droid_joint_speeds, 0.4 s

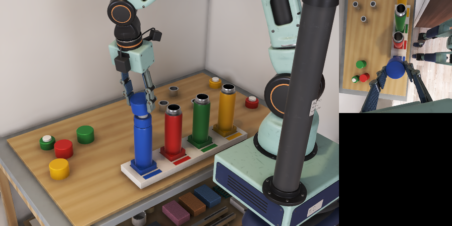R joints -19 14 16 117 -19 54 118, 385 172 265, 7 -19 -98, -94 -33 0, 54. Torso joints 423. Base. Camera -491 762 864, 67 -53 -52, -61 -79 1

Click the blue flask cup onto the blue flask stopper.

[0.06, 0.06, -0.01, 0.08, 0.02, -0.17, -0.07, 0.66, 0.000, 0.000, 0.000, 0.000]
